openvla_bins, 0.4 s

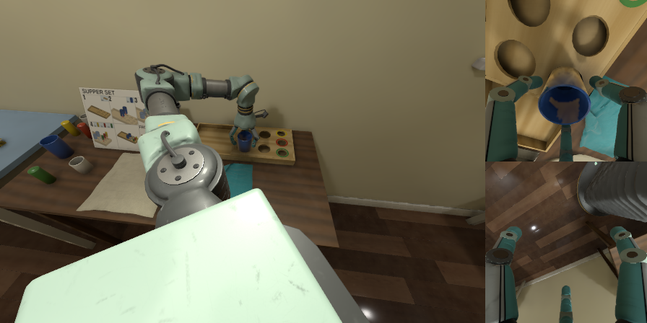R 429 302 162, 0 64 76, -42 -69 59, 142, tips 0 -82 147, 71 41 147, -71 41 147. L 11 -101 754, 0 64 76, 76 49 -42, 82, tips 0 49 146, 42 -25 146, -42 -24 146. Base. Head 65 50. Camera 597, 0 -64 -77

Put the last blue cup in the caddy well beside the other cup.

128 128 128 128 128 128 255 128 128 128 128 128 128 128 128 128 128 104 98 128 128 128 149 128 128 128 128 128 128 128 128 128 128 128 128 128 128
